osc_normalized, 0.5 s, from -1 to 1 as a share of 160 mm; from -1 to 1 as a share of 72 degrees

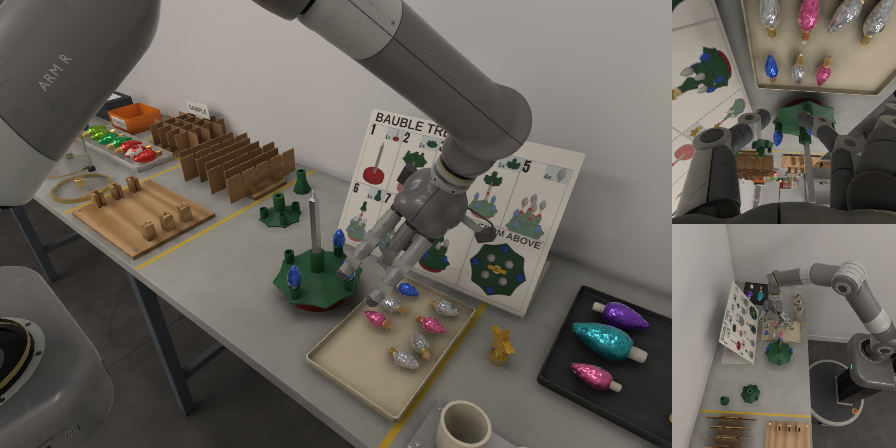R 618 -131 124, -3 41 -91, -100 -8 -1, 36, tips 0 -31 176, 30 125 157, 0 29 178, -30 125 157. Base. Camera 128 -452 571, 60 57 -56, 68 -73 -2

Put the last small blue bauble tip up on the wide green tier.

[0.124, -0.044, -0.306, -0.096, 0.015, 0.053, 0.52, 0.000, 0.000, 0.000, 0.000, 0.000, 0.000, 0.000, 0.000, 0.000, 0.000, 0.000, 0.000, 0.000, 0.000, 0.000]
